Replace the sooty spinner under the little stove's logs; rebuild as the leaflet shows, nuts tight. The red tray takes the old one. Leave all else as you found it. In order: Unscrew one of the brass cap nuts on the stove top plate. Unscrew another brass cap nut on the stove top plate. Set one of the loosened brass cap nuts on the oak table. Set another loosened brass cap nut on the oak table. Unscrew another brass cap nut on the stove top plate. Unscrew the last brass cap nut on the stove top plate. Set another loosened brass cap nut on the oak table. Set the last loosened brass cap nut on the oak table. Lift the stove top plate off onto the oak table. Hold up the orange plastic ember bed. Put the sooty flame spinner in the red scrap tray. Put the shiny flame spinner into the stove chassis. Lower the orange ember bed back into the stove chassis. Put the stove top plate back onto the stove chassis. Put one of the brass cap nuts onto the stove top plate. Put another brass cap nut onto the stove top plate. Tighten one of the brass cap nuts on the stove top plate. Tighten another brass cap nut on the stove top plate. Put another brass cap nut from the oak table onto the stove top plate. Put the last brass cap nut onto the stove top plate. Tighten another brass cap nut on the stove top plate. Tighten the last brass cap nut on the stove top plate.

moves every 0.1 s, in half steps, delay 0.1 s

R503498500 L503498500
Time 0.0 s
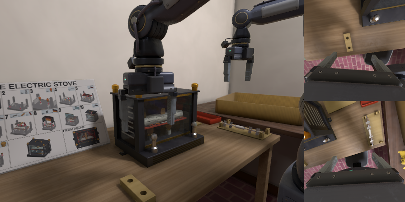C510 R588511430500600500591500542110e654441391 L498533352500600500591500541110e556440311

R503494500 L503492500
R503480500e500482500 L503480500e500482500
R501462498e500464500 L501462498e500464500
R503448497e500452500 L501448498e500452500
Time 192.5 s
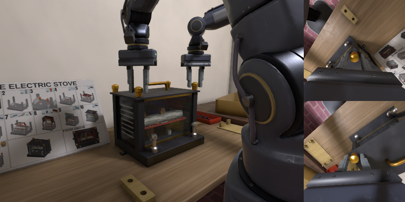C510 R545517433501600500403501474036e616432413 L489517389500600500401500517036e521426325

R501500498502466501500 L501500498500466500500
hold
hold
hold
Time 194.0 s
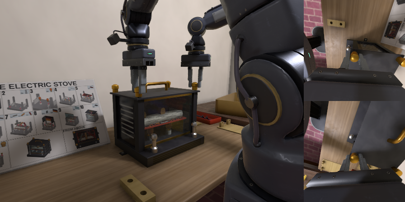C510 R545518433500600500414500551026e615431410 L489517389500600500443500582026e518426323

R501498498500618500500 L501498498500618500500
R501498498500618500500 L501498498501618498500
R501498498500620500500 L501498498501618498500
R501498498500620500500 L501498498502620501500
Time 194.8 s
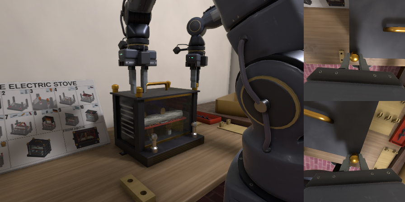C510 R545518433500600500567500574026e609427402 L489517389500600500592500539026e510429319

R501498498500618500500 L501498498501618498500
R501498498500620500500 L501498498501620498500
R501498498500616500500 L501498498500616500500
R501498498500618500500 L501498498500618500500e476512491
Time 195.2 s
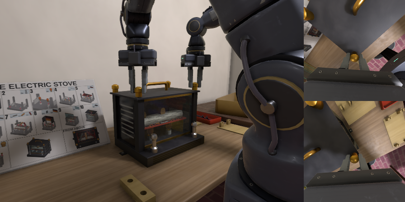C510 R545518433500600500600500500026e607426397 L489518389500600500591500459026e507430318

R501498498500620500500 L501498498500620500500
R501498498500620500500 L501498498500620500500
R501498498500616500500 L501498498500616500500
R501498498500618500500 L501498498500618500500
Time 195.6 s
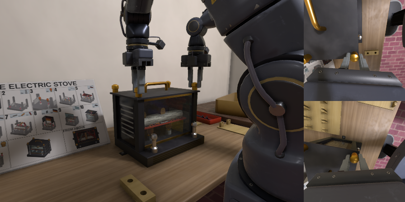C510 R545518433500600500574500433026e604426394 L489518389500600500540500408026e504432317

R501498498500618500500e472498467 L503498497500618500500
R501498498500618500500 L503500497500618500500
R501498498500610500510 L503500497500612500510
R501498498500572500500 L503498497500572500500
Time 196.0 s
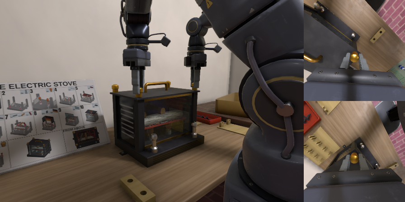C510 R545518433500600500492500400026e598425386 L489518389500600500451500413026e499434315

R501498498500532500500 L503498497500532500500
L503498497500508500500
R501498498500494500500 L503498497500496500500
R503500497500454500500 L503498497500454500500
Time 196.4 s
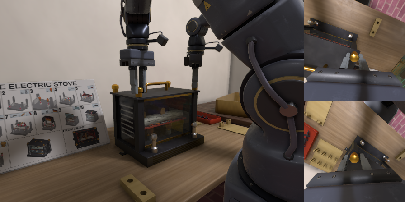C510 R544518433500600500478500403036e597425385 L489518389500600500438500421026e499435315

R503498500500412500500 L503498497500410500500
R503498500500388500500 L501498498500386500500
R503498500500382500500 L503500500500380500500
R501500498500380500500 L502500501500380500500
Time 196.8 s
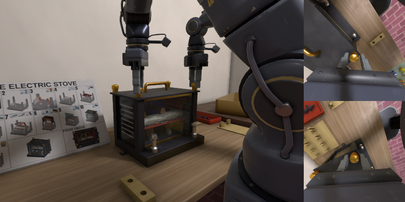C510 R545518432500600500538500407036e600425389 L489518389500600500495500400036e501433315

R503498500500382500500 L503498500500382500500
R503498500500380500500 L501498498500380500500
R501498498500380500500 L501498498500380500500
R501500498500382500500 L501498498500382500500
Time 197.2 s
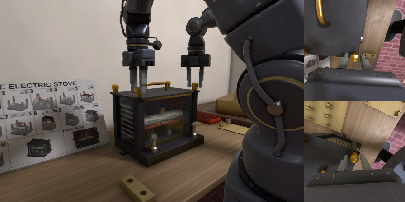C510 R545518432501600500597499476036e605426396 L489518389500600500578500437036e505431317

R501500498500382500500 L503498500500380500500
R503498500500384500500 L503498500500382500500
R501498498499382502500 L503498500500382500500
R501498498499382502500 L501498498500384500500
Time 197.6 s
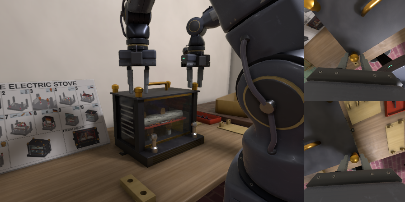C510 R545518432500600500583500555036e609427400 L489518389500600500599500516036e509429319

R501500498500380500500 L501500498500382500500
R501500498500384500500 L501500498500382500500
R501498498500382500500 L501498498500380500500
R503498500502384501500 L501498498500382500500
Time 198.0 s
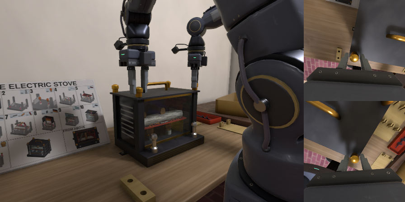C510 R545518432500600500514500599036e611428405 L489518389500600500554500584036e512428321

R501498498502382501500 L501498498500382500500
R501500498500382500500 L501500498500384500500
R501500498500380500500 L501498498500380500500
R501500498500382500500 L501498498500382500500
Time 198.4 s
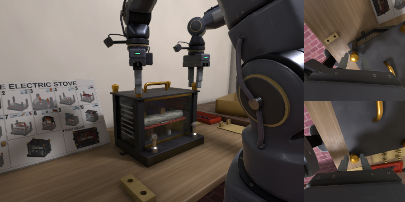C510 R545518433500600500444500583036e613429408 L489518389500600500484500599036e515427322

R503498497500384500500 L501498498500384500500
R501498498500382500500 L501500498500382500500
R501498498500380500500 L501500498500380500500
R501498498502382501500 L503498500500384500500
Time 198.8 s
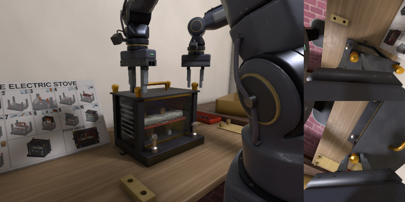C510 R545518432500600500401500514036e615431412 L489518389500600500416500554036e519426324

R501498498502390501464 L501498498500390500464
R501498498500428500500 L501498498500428500500
R501500498500468500500 L501500498500468500500
Le494502498
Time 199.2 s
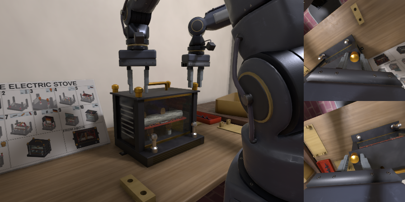C510 R545518433500600500412500453036e617433415 L489518389500600500400500494032e522425326

hold
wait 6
L501500496
hold
hold
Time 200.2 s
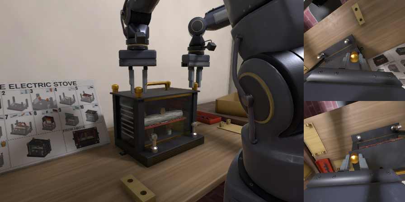C510 R545518433500600500412500452026e617433415 L489518389500600500400500493026e522425326

R501498498500546500500 L501500496500546500500
R501498498500592500500 L501500496500592500500
R501498498500616500500 L501500496500616500500
R501498498500620500500 L501500496502620501500
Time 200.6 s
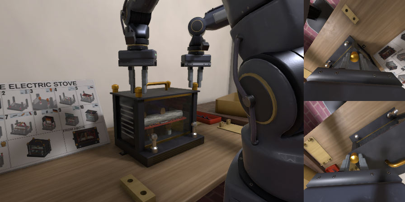C510 R545518433500600500400500490026e616433414 L489518389500600500406500533026e520426325

R501498498500618500500 L501500496502618501500
R501498498500618500500 L501500496500618500500
R501498498500616500500 L501500496500618500500
R501498498500618500500 L501500496502618501500
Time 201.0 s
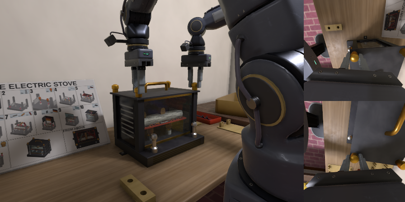C510 R545518433500600500426500568026e614431410 L489518389500600500461500592026e516427323

R501498498500618500500 L500500497502620501500
R501498498500616500500 L500500497502618501500
R501498498500618500500 L500500497500620500500
R501498498500620500500 L500500497500620500500
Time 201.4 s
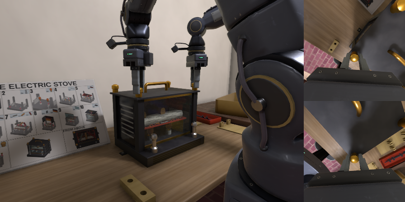C510 R545518433500600500501500600026e612429406 L489518389500600500543500590026e513428321

R501498498500618500500e483492476 L500500497500616500500
R501498498500620500500 L500500497500620500500
R501498498500616500500 L501500498501618498500
R501498498500618500500 L501500498501618498500
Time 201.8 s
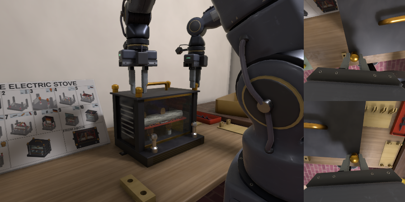C510 R545518433500600500575500566026e609427401 L489518389500600500596500529026e510429319

R501498498500618500500 L501500498501616498500
R501498498500618500500 L503500497500618500500
R501498498500616500500 L503500497500618500500
R501498498500616500500 L503500497500618500500
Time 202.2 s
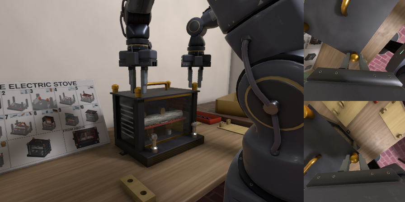C510 R545518433500600500599500489026e606426397 L489518389500600500586500449026e506430318

R501498498500618500500 L503500497500618500500
R501498498500620500500 L503500497500620500500
R501498498500620500500 L503500497500618500500
R501498498500618500500 L503500497500618500500
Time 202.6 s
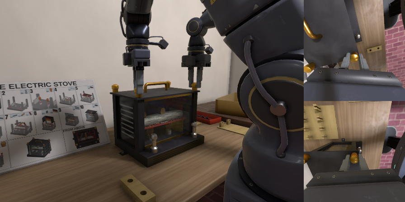C510 R545518433500600500550500413026e602425391 L489518389500600500510500400026e502433316

R501498498500618500500 L503500497500618500500
R501498498500610500510 L503500497500610500510
R501498498500572500500 L503500497500572500500
R501498498500532500500 L503500497500532500500
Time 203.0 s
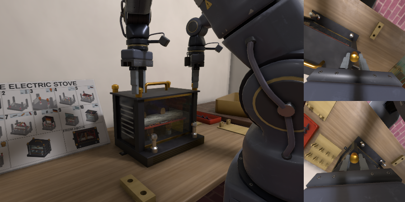C510 R545518433500600500480500402026e598425386 L489518389500600500442500419026e499434315

L503500497500508500500
R501498498500494500500 L501498498500494500500
R503500500500454500500 L501498498500454500500
R503500500500412500500 L503498500500412500500
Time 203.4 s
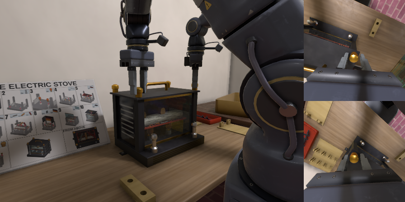C510 R544518432500600500482500402036e598425386 L489518389500600500442500418036e499434315

R503500500500388500500 L503498500500388500500
R501498498500380500500 L503498500500382500500
R501498498500380500500 L500498500500380500500
R501498498500384500500 L503498500500384500500
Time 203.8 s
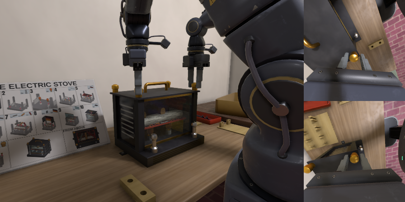C510 R545518432500600500564500423036e603426392 L489518389500600500526500403036e503432316

R501500498500380500500 L501498498500380500500
R503498500500380500500 L503498500500380500500
R503498500500382500500 L501498498500382500500
R501500498500380500500 L503498500500380500500
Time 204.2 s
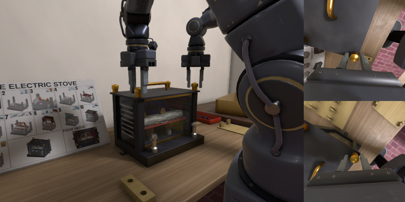C510 R545518433500600500599500486036e606426396 L489518389500600500584500445036e506431317

R501500498500382500500 L501500498500380500500
R501498498500384500500 L501500498500382500500
R501498498500380500500 L501498498500380500500
R501498498500382500500 L503498500500384500500
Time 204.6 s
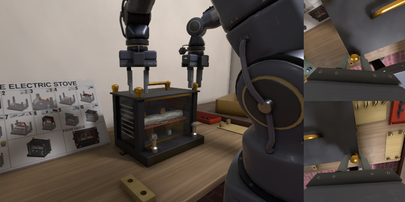C510 R544518432500600500577500564036e609427401 L489518389500600500596500527036e509429319

R504500498500384500500 L501498498500384500500
R503500500500382500500 L501498498498380499500
R501500498500380500500 L501498498498380499500
R501498498500380500500 L503500500500380500500
